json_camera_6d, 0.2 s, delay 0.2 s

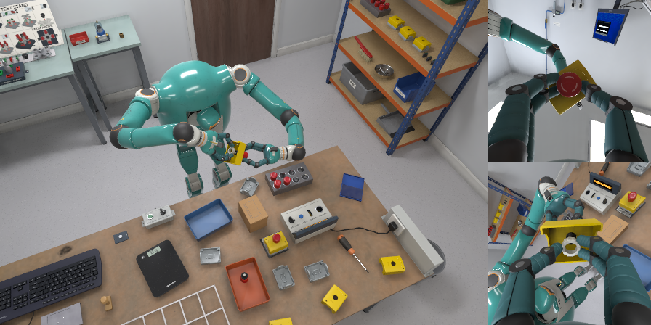R -56 -50 1389, 66 23 72, -27 96 -6, 21, tips 0 -19 145, 12 18 146, -12 20 146. L 3 -29 1448, -96 6 -27, 19 86 -48, 26, tips 0 22 145, 12 -22 146, -12 -21 146. Base. Camera 1564, 1 -59 -81
{"right": {"position": [-0.056, -0.050, 1.389], "rotation": [0.702, 0.153, -0.696, -0.270, 0.961, -0.061], "gripper": 0.021, "thumb": [0.000, -0.019, 0.145], "index": [0.012, 0.018, 0.146], "middle": [-0.012, 0.020, 0.146]}, "left": {"position": [0.003, -0.029, 1.448], "rotation": [-0.202, 0.511, 0.835, 0.187, 0.857, -0.480], "gripper": 0.026, "thumb": [0.000, 0.022, 0.145], "index": [0.012, -0.022, 0.146], "middle": [-0.012, -0.021, 0.146]}, "base": [0.000, 0.000, 0.000]}

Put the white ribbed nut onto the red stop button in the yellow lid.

{"right": {"position": [-0.050, -0.047, 1.396], "rotation": [0.700, 0.152, -0.698, -0.271, 0.961, -0.061], "gripper": 0.006, "thumb": [0.000, -0.007, 0.141], "index": [0.012, 0.011, 0.144], "middle": [-0.012, 0.009, 0.142]}, "left": {"position": [0.002, -0.029, 1.447], "rotation": [-0.202, 0.512, 0.835, 0.187, 0.857, -0.480], "gripper": 0.012, "thumb": [0.000, 0.007, 0.140], "index": [0.012, -0.010, 0.143], "middle": [-0.012, -0.010, 0.142]}, "base": [0.000, 0.000, 0.000]}
